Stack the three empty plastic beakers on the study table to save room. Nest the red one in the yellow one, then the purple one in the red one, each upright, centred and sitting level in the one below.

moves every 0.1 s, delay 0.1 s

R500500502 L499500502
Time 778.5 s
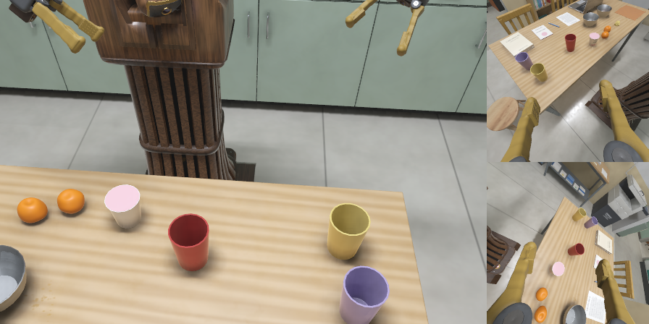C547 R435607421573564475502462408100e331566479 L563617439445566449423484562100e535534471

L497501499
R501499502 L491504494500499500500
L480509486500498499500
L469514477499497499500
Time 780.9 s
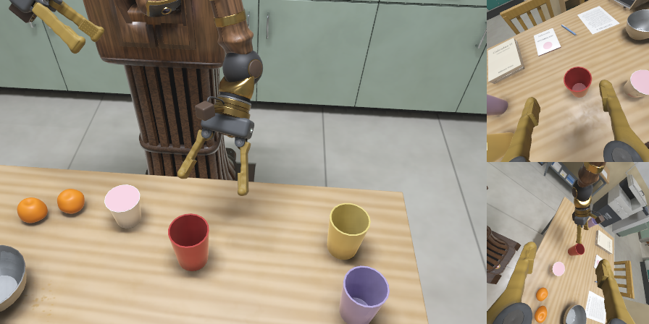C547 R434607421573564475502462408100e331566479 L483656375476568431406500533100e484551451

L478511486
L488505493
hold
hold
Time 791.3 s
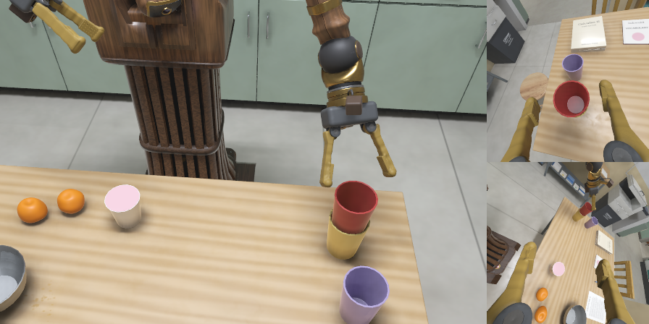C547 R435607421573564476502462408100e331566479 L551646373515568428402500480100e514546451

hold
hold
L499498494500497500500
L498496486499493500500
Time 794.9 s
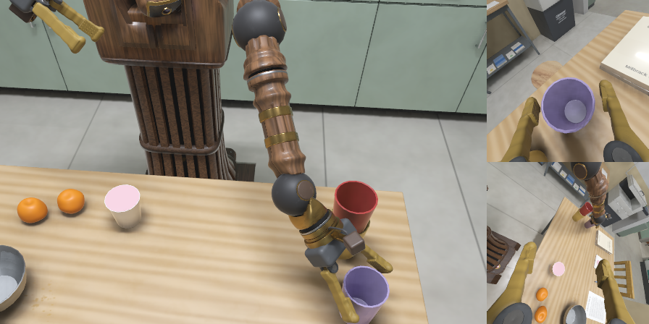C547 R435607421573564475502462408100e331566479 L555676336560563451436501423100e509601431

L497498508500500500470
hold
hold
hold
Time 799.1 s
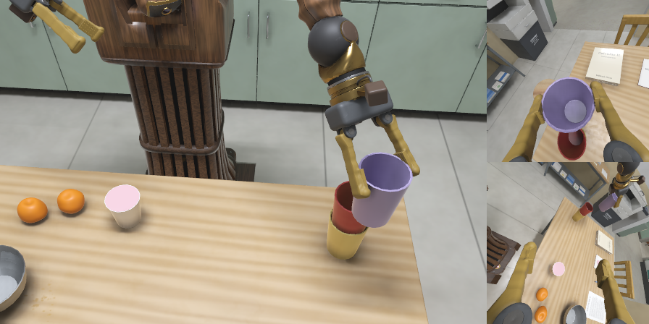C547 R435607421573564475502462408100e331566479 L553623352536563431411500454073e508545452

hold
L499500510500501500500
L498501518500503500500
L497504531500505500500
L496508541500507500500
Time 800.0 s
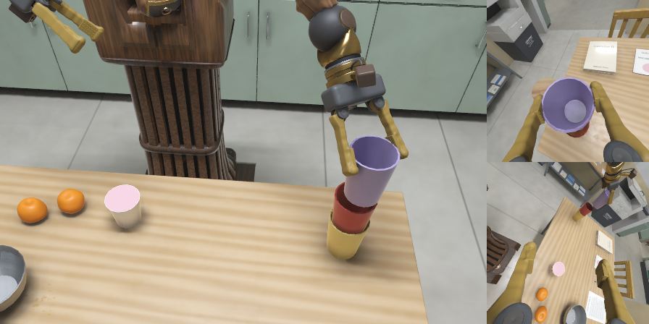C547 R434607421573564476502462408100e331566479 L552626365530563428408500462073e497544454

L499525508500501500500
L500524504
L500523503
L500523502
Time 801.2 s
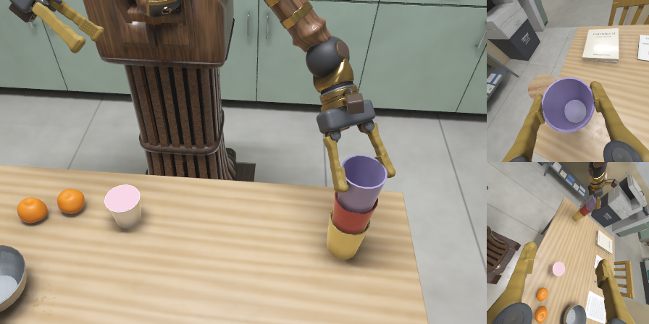C547 R434607421573563475502462408100e331566479 L552642369528563428407500464073e491556446

hold
hold
L500499502500500500500
hold
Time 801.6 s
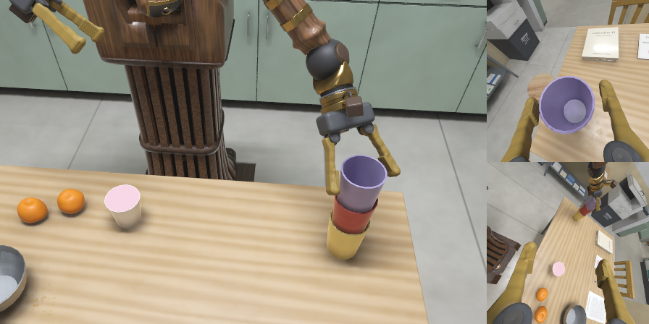C547 R435607421573564475502462408100e331566479 L552643369528563428407500464099e491557445

hold
L499496503
L498489506
L495477513
L493465520
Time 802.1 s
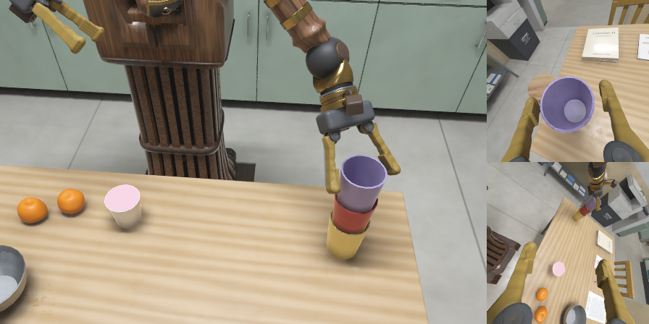C547 R435607421573564476502462408100e331566479 L552641370528563428407500464099e491554447

L490455528
L488449534
L486448538
L486451540
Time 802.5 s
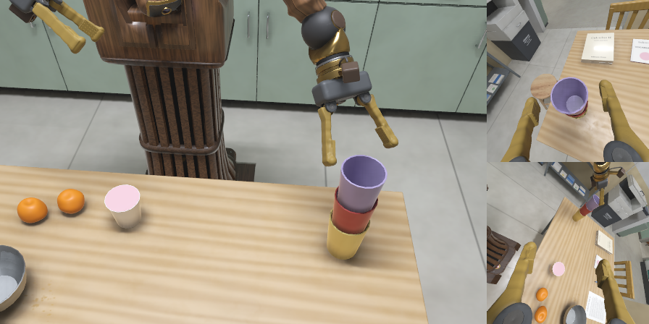C547 R435607421573564476503462408100e331566479 L549630376528563428407500464099e489545455

L486459537
L489469531
L493479521
L496489512
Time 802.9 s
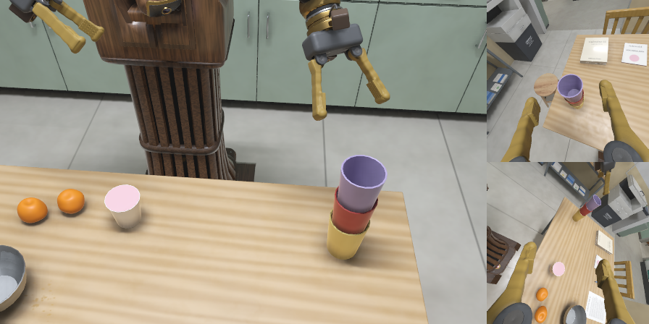C547 R435607421573564476503462408100e331566479 L545616387529563428407500464099e487533471

hold
hold
L500499503
hold
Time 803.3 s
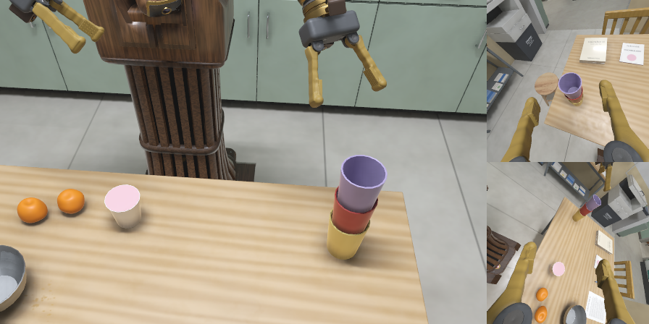C547 R435607421573564476502462408100e331566479 L544613390528563428407500464099e487530476

hold
hold
hold
hold
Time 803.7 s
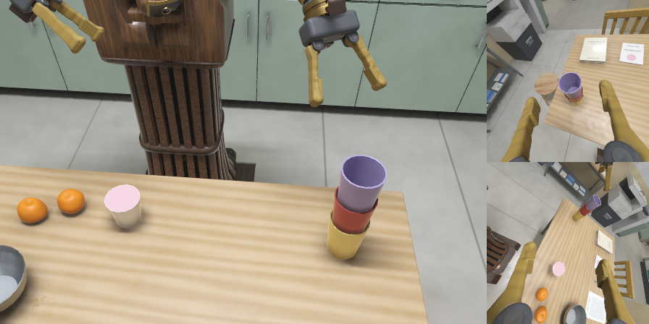C547 R435607421573564475502462408100e331566479 L544613390528563428407500464099e487530476

hold
L501499502
hold
hold
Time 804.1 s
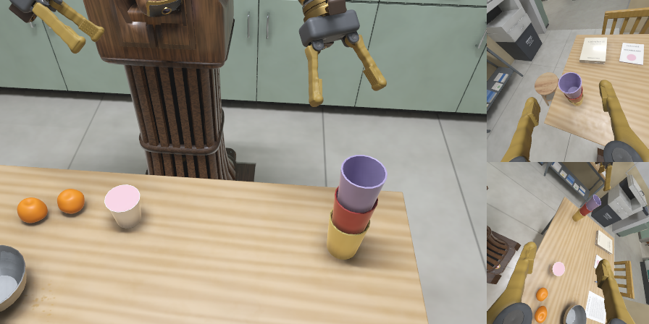C547 R435607421573564475502462408100e331566479 L544613390528563428407500464099e487530476

hold
hold
hold
hold
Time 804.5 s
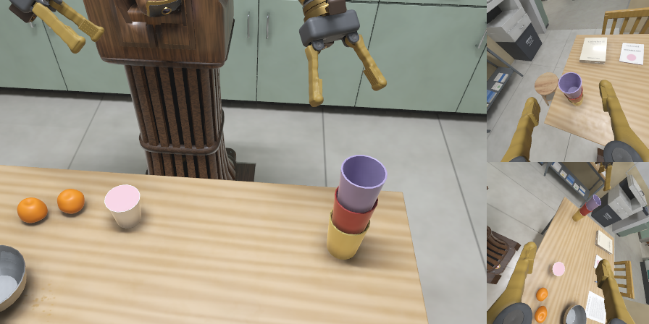C547 R435607421573564475502462408100e331566479 L544613390528563428407500464099e487530476

done
